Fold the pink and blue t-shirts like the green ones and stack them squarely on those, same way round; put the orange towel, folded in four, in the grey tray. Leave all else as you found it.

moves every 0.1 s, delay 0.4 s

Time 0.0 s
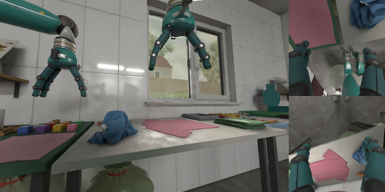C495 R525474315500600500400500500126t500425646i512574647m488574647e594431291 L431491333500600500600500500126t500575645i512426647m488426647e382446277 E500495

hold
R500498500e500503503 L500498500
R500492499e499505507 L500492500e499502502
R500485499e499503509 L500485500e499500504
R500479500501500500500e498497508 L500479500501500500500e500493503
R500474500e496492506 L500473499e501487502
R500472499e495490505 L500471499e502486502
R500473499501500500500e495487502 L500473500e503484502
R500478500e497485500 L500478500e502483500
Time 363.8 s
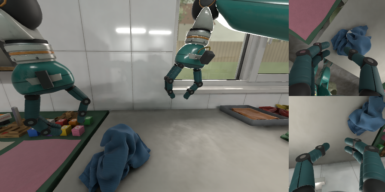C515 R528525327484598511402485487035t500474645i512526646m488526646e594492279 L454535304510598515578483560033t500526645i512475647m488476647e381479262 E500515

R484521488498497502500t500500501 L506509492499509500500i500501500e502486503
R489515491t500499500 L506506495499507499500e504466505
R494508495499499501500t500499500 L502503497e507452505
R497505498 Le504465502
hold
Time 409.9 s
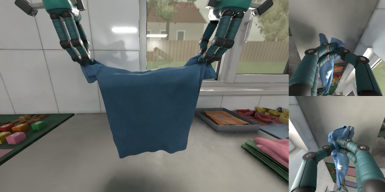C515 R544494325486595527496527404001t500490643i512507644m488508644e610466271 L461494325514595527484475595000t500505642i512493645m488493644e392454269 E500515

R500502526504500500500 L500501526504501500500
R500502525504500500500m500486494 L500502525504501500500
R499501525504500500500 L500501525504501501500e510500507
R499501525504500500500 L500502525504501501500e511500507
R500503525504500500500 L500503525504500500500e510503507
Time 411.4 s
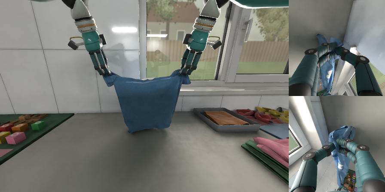C515 R544505354487589543496543410000t500490643i512506644m488508644e602473277 L461505355514589543487458590000t500505642i512493645m488493644e400462277 E500515

R500512477e513502490 L500512477
R500513478 L500513478
R500514479 L500514478
R500516479 L500516479
R500516480 L500517481
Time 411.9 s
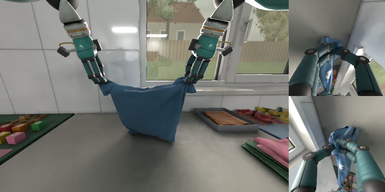C515 R544511342487589544496544410000t500490643i512506644m488508644e610476272 L461511343514589543487458590000t500505642i512493645m488493644e392464272 E500515

R501517481 L499517481
R501518481 L499517481
R500518480 L500517481e493503494
R500517481 L500518481e494503494
R500517481 L500518481
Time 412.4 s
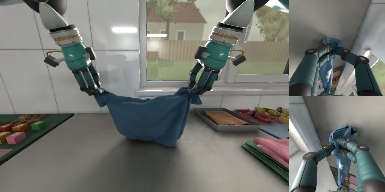C515 R544519331487589544496544410000t500490643i512506644m488508644e615480267 L461519332514589543487458590000t500505642i512493645m488493644e387467268 E500515

R499518481 L500518480
R500518481 L500518480
R500517481 L500517481
R500518480 L500517481
R500517481 L500518481
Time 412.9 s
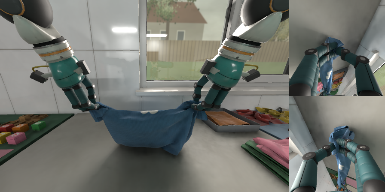C515 R544531320487589544496544410000t500490643i512506644m488508644e619484263 L461531320514589543487459590000t500505642i512493645m488493644e384470265 E500515

R500517481 L500518481
R500518480 L499518481
R500518481 L500517481
R500517481 L500517481
R500518480 L500518481
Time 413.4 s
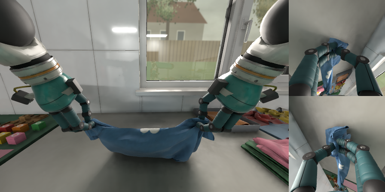C515 R544539310487589544496544410000t500490643i512506644m488508644e622489259 L461539311514589543487458590000t500505642i512493645m488493644e382475263 E500515

R500517481 L500517481
R499517481 L500517480
R499517482 L500517481
R500514485 L500514485
R500511488 L500511488
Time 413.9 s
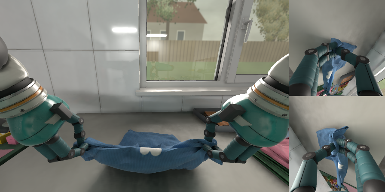C515 R544550299487589544496544410000t500490643i512506644m488508644e624494255 L461549299514589543487458590000t500505642i512493645m488493644e380481261 E500515

R500507492 L500508492
R500505495 L500505495
hold
hold
L500500500
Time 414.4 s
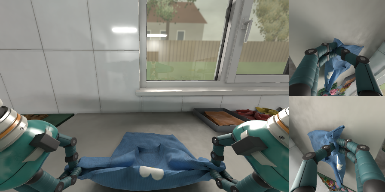C515 R543556291487589544496544410000t500490643i512506644m488508644e624499252 L460556292514589543487458590000t500505642i512493645m488493644e380487259 E500515

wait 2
R500501500t500520489 L500501500
R500503500t500514493i500492497m500492497 L500503500t500489494i500509495m500509496
R500504499t500501499i500503501m500502501 L500504500t500502500i500498499m500498500
R500503500t500493502i500510503m500509503 L500503500t500510503i500492502m500492502
R500502500t500487502i500515502m500514502 L500502500t500517503i500486502m500486502
Rt500490502i500511502m500511502 Lt500512503i500491502m500491502
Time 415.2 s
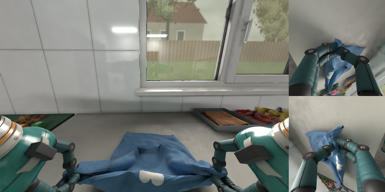C515 R544557291487589544496543410000t500489643i512506644m488508644e624500251 L460557291514589543487459590000t500505642i512493645m488493644e380488259 E500515

Rt500490501i500510501m500510501 Lt500511501i500490501m500490501
R500498500t500496500i500504500m500504500 L500498500t500504500i500496500m500496500
R500495500t500495500i500506500m500506500 L500495500t500506500i500493500m500493500
R500492501 L500492500
R500491502m500503500 L500491502
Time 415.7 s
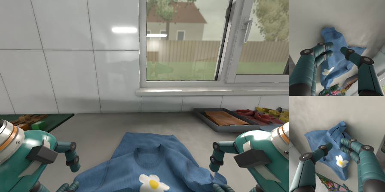C515 R544559290487589544496544410027t500477646i512521647m488521647e624501251 L460559291514589543487459590023t500521646i512481647m488481646e380488259 E500515

R501491503499500500500 L499490504499501500500
R502486506498500500500t500499500 L499486506498501500500t500501500
R502479510497500500500 L499479509498501500500m500499500
R502474513496500500500 L498474513497502501500
R502473516496500500500 L498473517496502501500
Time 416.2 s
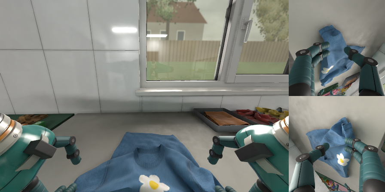C515 R544555291487589543496543410037t500473646i512527647m488527647e625498252 L460555292514589543487459590036t500527646i512474647m488474647e379485259 E500515

R502478521496500501500 L500478523496502500500
R502487526496499501500t500501500i500499500m500499500 L503487528496502500500m500501500
R501497529496499501500 L506497531496502499500
R500504530496499502500 L507504533496502499500t500499500i500501500
R500508530496499502500t500501500m500499500 L507507533496502499500
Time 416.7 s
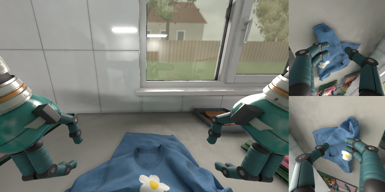C515 R545543298486591538496538408038t500472646i512527647m488527647e624488256 L460543299515591538490463593037t500528646i512474647m488473647e380475260 E500515

R500507530496499502500i500499500 L507508532497502499500
R500507530496499501500t500501500m500499500 L507508532497502498500t500499500i500501500m500501500e515504515
R500507530497499501500 L506507533496502499500
R500507530497499502500t500501500i500499500m500499500 L506507533497502499500t500499500i500501500m500501500
R501506530497499502500 L507506533497502499500
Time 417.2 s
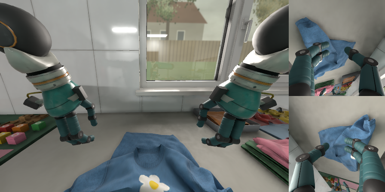C515 R545544315483594529496529404036t500473646i512526647m488526647e620488261 L463544317518594529494472596035t500527646i512474647m488474647e387476268 E500515

R501508530496499501500t500501500i500499500m500499500 L507508533497502499500t500496499i500503499m500503499
R500508530496499501500 L507508533497502499500t500499500i500501500m500501500
R500507530496499502500t500504499i500496499m500496499 L507507533497502498500t500496499i500503499m500503499
R501507529497499502500t500501500i500499500m500499500 L507507532497502498500t500501500i500500501m500499500
R500506527497499501500m500499500 L506506529497502499500t500501500m500500501
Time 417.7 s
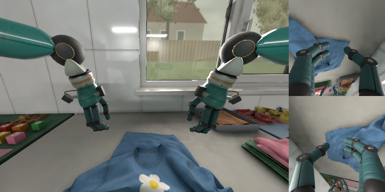C515 R545547329480595523498523403034t500474645i512525647m488525647e612491268 L467547333521595522497478598033t500526645i512475647m488475646e397479276 E500515

R500506523497500501500 L505505525497502500500m500500501
R500504516 L504504518
R501503509500500500500 L502503510500500500500
R500501504 L501501504500500499500
R500500501500500500500
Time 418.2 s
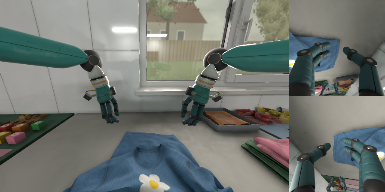C515 R545551346476596514499514401030t500476645i512523647m488523647e601493276 L471551351524596514501486599031t500524645i512476647m488476647e412484283 E500515

hold
hold
hold
hold
R498501500500500499500 L501501500500500501500
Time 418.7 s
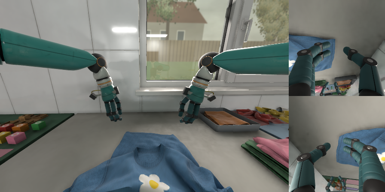C515 R546552348476596514499514401030t500476645i512523647m488523647e599493277 L472552354525596513501486599031t500524645i512476647m488477647e416485284 E500515

R497503499499500498500 L502503500499500502500
R494506498498500497500 L505506499498500503500
R491509497498499496500 L508508497498500505500
R488512496497499494500 L511511496497501506500
R486514495496500493500 L513514495496501507500
R485516495495500492500 L514516495496500508500
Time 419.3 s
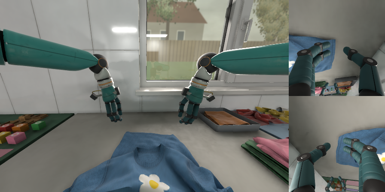C515 R544553348478597512499512401030t500476645i512523647m488523647e597494278 L473553353522597512501488599031t500524645i512476647m488477647e418486285 E500515

R484516495496499492500 L514516495496500508500
R484517494496499492500 L514515495496501508500
R485517495496500492500 L513516495496501508500
R489518497497500494500 L510518496497500506500
R493520497498499497500 L506519498498500504500
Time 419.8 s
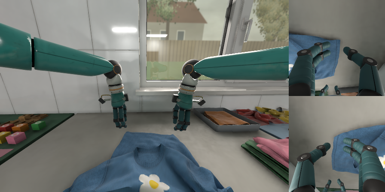C515 R536562345492600504502504400030t500476645i512523647m488523647e586495282 L480561350508600504504496600031t500524645i512476647m488477647e431488288 E500515

R497518498 L502518499
R500514500 L501514500
R500510500 L500510500
R500507500 L500507500
hold
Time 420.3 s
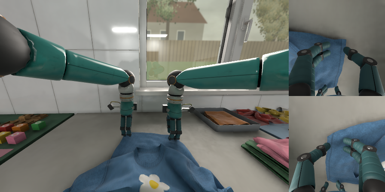C515 R532571343500600500503500400030t500476645i512523647m488523647e576499284 L483570349500600499504501600031t500524645i512476647m488477647e445493287 E500515

Lt500498501i500502500m500502500
R500504499t500506498i500496499m500496499 L500503500t500495499i500505499m500504499e498498500
Rt500512496i500491498m500491498 L500503499t500488496i500510497m500509497e496498501
R500504499t500520493i500485496m500485496 Lt500481492i500516495m500515495e495499500
R500503499t500522490i500483494m500483494 L499502500t500480491i500517494m500517494
